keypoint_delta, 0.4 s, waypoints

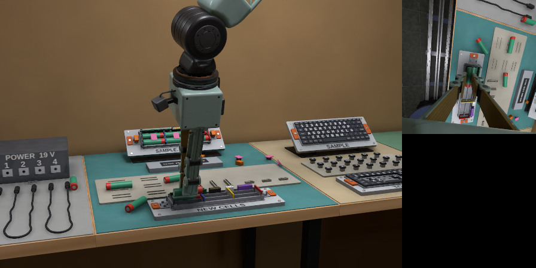R -27 353 985, -7 97 25, -27 -26 93, 16. Base. Camera 421, 0 24 97, 100 0 0

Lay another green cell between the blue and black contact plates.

R500503500498499507502502495 B500500500
